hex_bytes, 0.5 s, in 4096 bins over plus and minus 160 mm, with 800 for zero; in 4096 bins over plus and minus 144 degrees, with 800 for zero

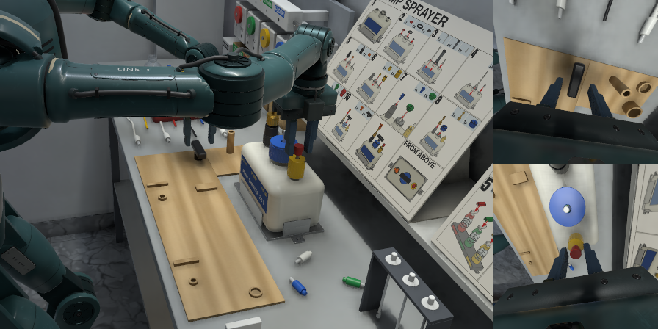R 138 505 943, 0 100 -1, 93 1 36, 30. L -72 634 1193, -1 100 1, 94 0 34, 49. Base. Camera 689, 4 50 86, 100 -7 0

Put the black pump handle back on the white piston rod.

800800800800800800A3D7FE80593A802801800E4A800800800
